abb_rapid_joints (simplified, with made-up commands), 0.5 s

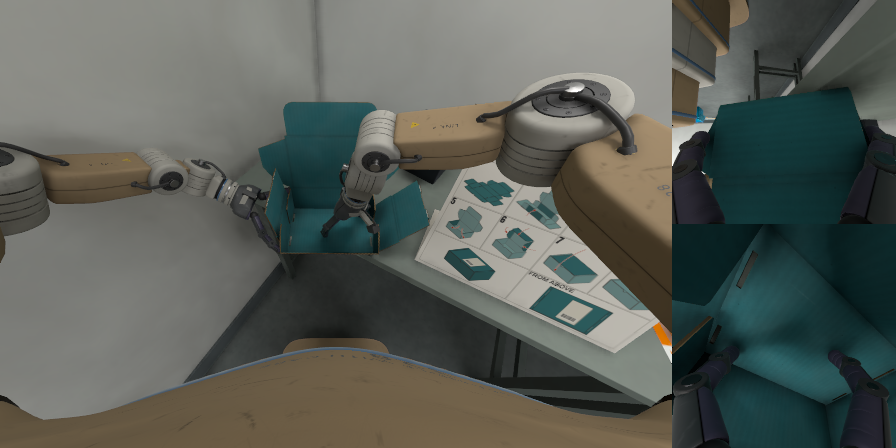R joints 93 -2 -111 75 -60 -3 45, 447 -21 18, 20 14 -97, -56 83 0, 103, tips 0 -60 146, 0 60 146. L joints 83 34 -118 70 -15 48 -41, 442 124 42, -11 -83 -55, 99 -16 5, 126, tips 0 92 134, 0 -90 136. Torso joints 519. Base. Head 0 55. Camera 91 2 528, 57 0 -82, 0 -100 0
T_ROB_R: MoveAbsJ [92.5,-2.5,-111.0,75.3,-59.6,-3.4,45.1], v10, fine, tool0;
T_ROB_R: g_MoveTo 103.1;
T_ROB_R: Set_thumb [0.0,-60.1,146.0];
T_ROB_R: Set_index [0.0,59.6,146.2];
T_ROB_L: MoveAbsJ [82.6,33.7,-118.4,70.0,-14.8,48.4,-41.1], v10, fine, tool0;
T_ROB_L: g_MoveTo 126.1;
T_ROB_L: Set_thumb [0.0,92.1,134.2];
T_ROB_L: Set_index [0.0,-90.3,136.5];
Set_torso [519.3];
Set_base [0.0,0.0,0.0];
Set_head [-0.1,55.0];

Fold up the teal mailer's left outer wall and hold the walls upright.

T_ROB_R: MoveAbsJ [91.5,-3.1,-111.8,74.3,-59.0,-3.8,44.7], v10, fine, tool0;
T_ROB_R: g_MoveTo 107.7;
T_ROB_R: Set_thumb [0.0,-60.7,145.9];
T_ROB_R: Set_index [0.0,63.8,146.5];
T_ROB_L: MoveAbsJ [80.2,36.0,-118.5,75.0,-10.7,40.6,-46.5], v40, fine, tool0;
T_ROB_L: Set_thumb [0.0,101.1,125.3];
T_ROB_L: Set_index [0.0,-98.4,131.0];
